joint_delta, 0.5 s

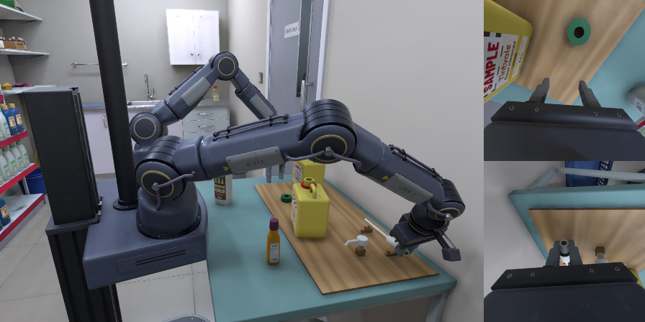R joints 31 62 9 52 2 56 68, 632 -381 54, 23 38 -89, -97 18 -17, 16. L joints -17 56 -22 84 -2 44 108, 545 167 69, 0 0 -100, -98 -21 0, 58. Torso joints 580. Base. Camera -13 -802 522, 37 87 -32, 92 -39 0

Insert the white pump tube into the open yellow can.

R400345446659429432539495 B500500500
